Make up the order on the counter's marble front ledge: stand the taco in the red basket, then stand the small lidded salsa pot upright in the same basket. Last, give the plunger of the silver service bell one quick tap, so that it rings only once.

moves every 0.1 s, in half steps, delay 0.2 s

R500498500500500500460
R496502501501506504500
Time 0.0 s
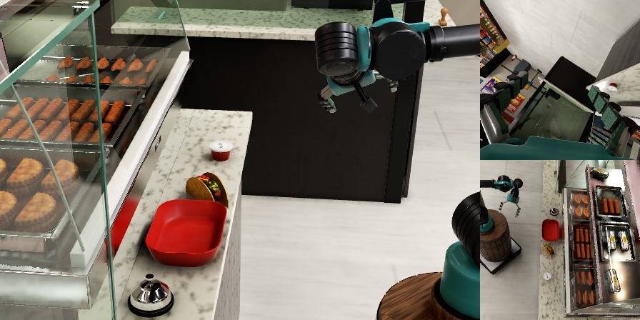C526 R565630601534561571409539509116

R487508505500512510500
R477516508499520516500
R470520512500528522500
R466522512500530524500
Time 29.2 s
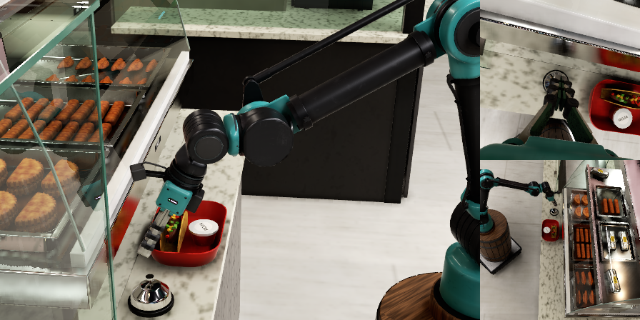C526 R460681538456590504510500599000

R558434495500500500540
R554442496500500500540
R544454496500500500540
R530466496500500500540
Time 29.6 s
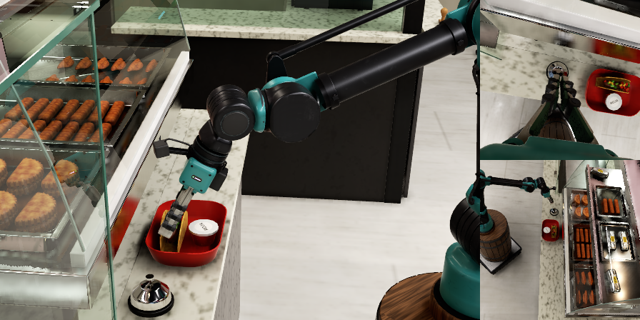C526 R472668537456590504510500599009

R520476498500500500540
R512488500500500500540
R504496499500500500540
R500498500500500500540
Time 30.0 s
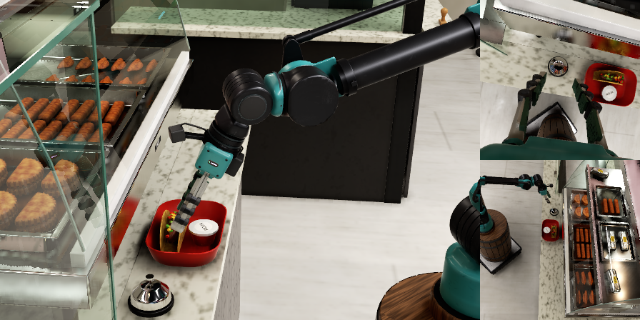C526 R477662537456590505510500599064

R500498500500500500531
hold
hold
hold
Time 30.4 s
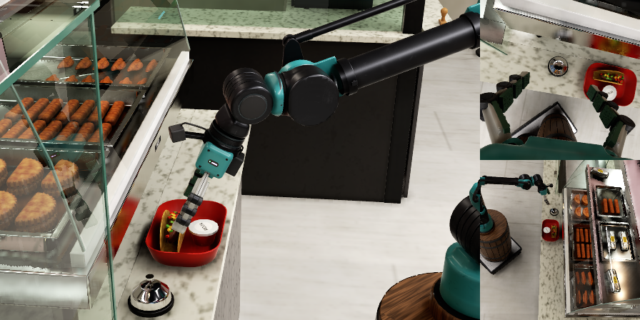C526 R477662537456590505510500599116

hold
hold
hold
hold
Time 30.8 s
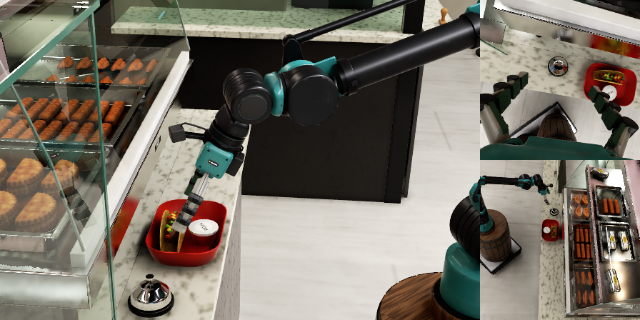C526 R477662537456590505510500599116

hold
hold
hold
hold
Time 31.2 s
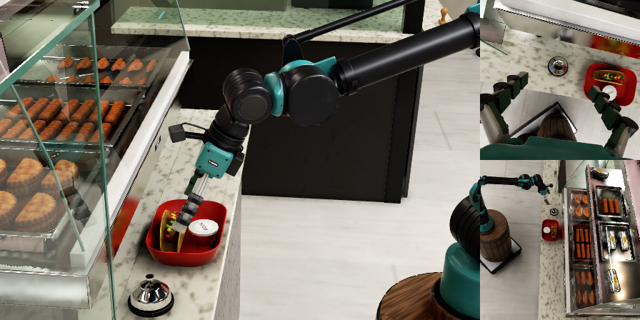C526 R477662537456590505510500599116

hold
hold
hold
hold
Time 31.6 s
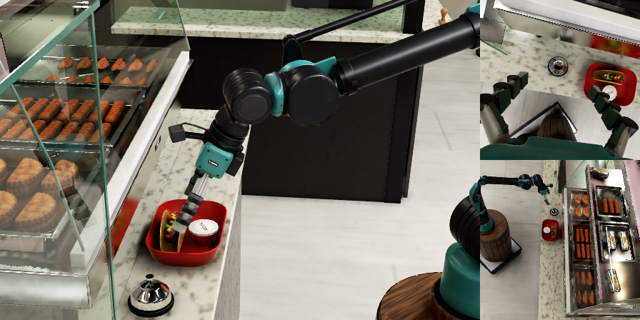C526 R477662537456590505510500599116

done
